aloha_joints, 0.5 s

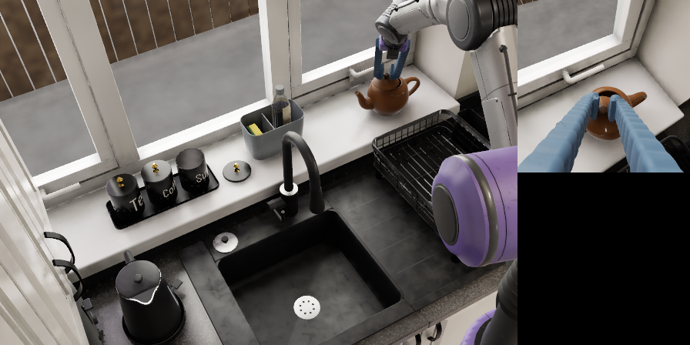R joints 14 40 89 -36 22 -127, 964 -318 184, 46 -34 -82, -60 -80 0, 18. Torso joints 366. Camera -237 663 1364, 63 -26 -73, -45 -89 -7
[0.236, 0.704, 1.550, -0.626, 0.385, -2.213, 0.09, 0.366]

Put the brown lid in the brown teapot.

[0.268, 0.745, 1.492, -0.583, 0.379, -2.281, 0.00, 0.366]
